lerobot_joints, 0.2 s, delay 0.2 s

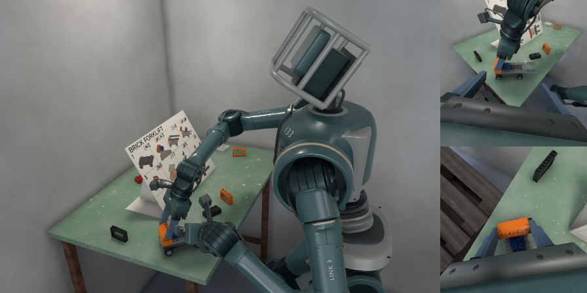R joints 79 4 -97 85 -119 64 51, 485 112 74, 34 26 -91, 61 -80 0, 63. L joints -22 34 24 142 -98 71 -48, 336 206 172, 51 -70 -49, -85 -48 -20, 110. Torso joints 317. Base. Camera 40 964 802, 26 -87 -43, -96 -28 -3
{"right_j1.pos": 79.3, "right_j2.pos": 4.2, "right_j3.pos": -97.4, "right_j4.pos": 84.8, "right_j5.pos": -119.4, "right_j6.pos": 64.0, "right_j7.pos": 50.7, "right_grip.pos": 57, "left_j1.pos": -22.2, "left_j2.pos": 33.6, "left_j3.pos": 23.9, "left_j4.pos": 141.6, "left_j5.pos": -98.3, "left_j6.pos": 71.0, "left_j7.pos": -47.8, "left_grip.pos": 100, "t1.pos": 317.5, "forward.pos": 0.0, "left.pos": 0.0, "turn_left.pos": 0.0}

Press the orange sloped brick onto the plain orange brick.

{"right_j1.pos": 77.8, "right_j2.pos": 3.1, "right_j3.pos": -98.3, "right_j4.pos": 82.2, "right_j5.pos": -118.8, "right_j6.pos": 63.6, "right_j7.pos": 49.2, "right_grip.pos": 48, "left_j1.pos": -22.0, "left_j2.pos": 33.7, "left_j3.pos": 23.8, "left_j4.pos": 141.3, "left_j5.pos": -98.3, "left_j6.pos": 71.1, "left_j7.pos": -47.7, "left_grip.pos": 100, "t1.pos": 316.9, "forward.pos": 0.1, "left.pos": -0.2, "turn_left.pos": 0.0}
